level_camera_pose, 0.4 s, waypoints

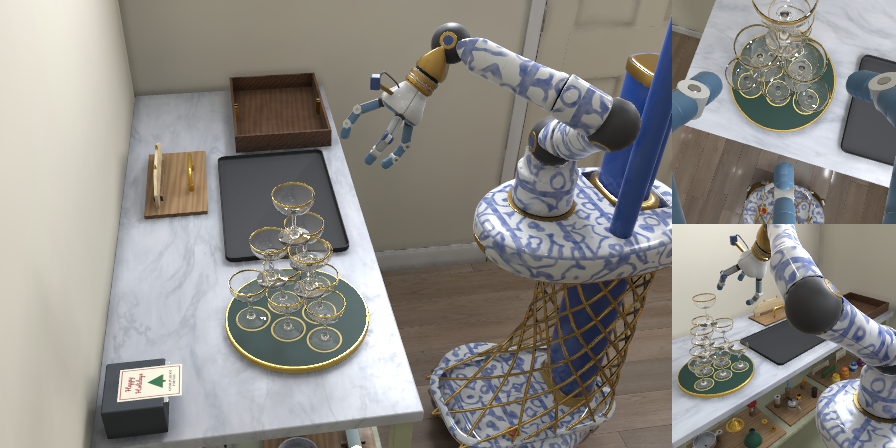R 71 747 1225, -59 76 -27, -3 31 95, 97, tips 0 -57 147, 49 28 147, -48 28 147. Camera 1135, 1 60 80, 100 -1 0
R518687556441576473497531595097t500500500i500500500m500500500

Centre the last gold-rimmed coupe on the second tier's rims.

done
